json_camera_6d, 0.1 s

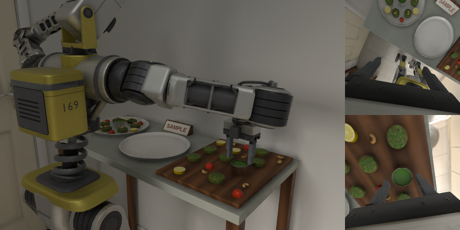R 223 139 952, 0 96 27, 69 19 -69, 70. L -339 -167 1085, 6 92 40, 92 10 -37, 110. Base. Camera 462, 0 -96 -27
{"right": {"position": [0.223, 0.139, 0.952], "rotation": [0.720, -0.188, 0.668, 0.694, 0.191, -0.694], "gripper": 0.070}, "left": {"position": [-0.339, -0.167, 1.085], "rotation": [0.382, -0.389, 0.838, 0.922, 0.100, -0.374], "gripper": 0.110}, "base": [0.000, 0.000, 0.000]}

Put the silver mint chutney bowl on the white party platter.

{"right": {"position": [0.223, 0.146, 0.954], "rotation": [0.720, -0.189, 0.668, 0.694, 0.192, -0.694], "gripper": 0.070}, "left": {"position": [-0.339, -0.167, 1.085], "rotation": [0.382, -0.388, 0.839, 0.922, 0.101, -0.373], "gripper": 0.110}, "base": [0.000, 0.000, 0.000]}
